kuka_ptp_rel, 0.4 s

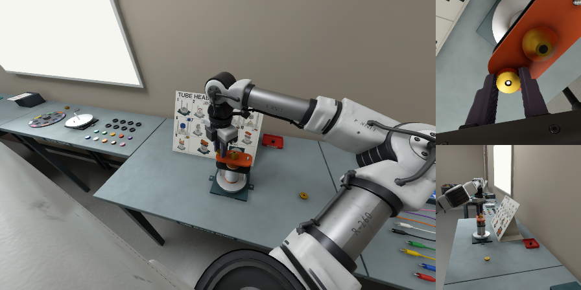R joints 33 111 -73 119 -64 93 114, 568 205 180, 0 0 -100, -41 -91 0, 26. Torso joints 598. Base. Camera 243 39 545, 65 35 -68, 47 -88 0

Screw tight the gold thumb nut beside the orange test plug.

PTP_REL {A1 -0.15, A2 -0.59, A3 0.29, A4 0.00, A5 -0.33, A6 0.52, A7 -3.36}
GRIP(37.7)
